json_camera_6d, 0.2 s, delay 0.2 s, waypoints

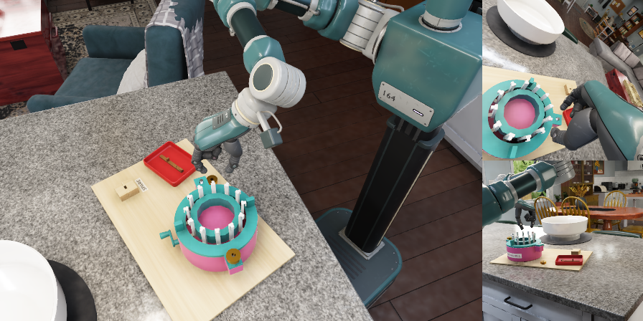R -50 16 710, -3 66 75, -100 2 -6, 21, tips 15 22 124, 15 72 125, 7 43 74, -9 40 66, -21 39 60. Base. Camera 721, -1 -66 -75
{"arm": {"position": [-0.050, 0.016, 0.710], "rotation": [0.057, 0.752, -0.656, -0.998, 0.024, -0.059], "gripper": 0.021, "thumb": [0.015, 0.022, 0.124], "index": [0.015, 0.072, 0.125], "middle": [0.007, 0.043, 0.074], "ring": [-0.009, 0.040, 0.066], "little": [-0.021, 0.039, 0.060]}, "base": [0.000, 0.000, 0.000]}

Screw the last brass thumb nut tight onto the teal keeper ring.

{"arm": {"position": [-0.071, 0.009, 0.840], "rotation": [0.156, 0.715, -0.681, -0.988, 0.095, -0.125], "gripper": 0.021, "thumb": [0.015, 0.022, 0.124], "index": [0.015, 0.071, 0.125], "middle": [0.007, 0.043, 0.073], "ring": [-0.009, 0.040, 0.066], "little": [-0.021, 0.038, 0.059]}, "base": [0.000, 0.000, -0.001]}
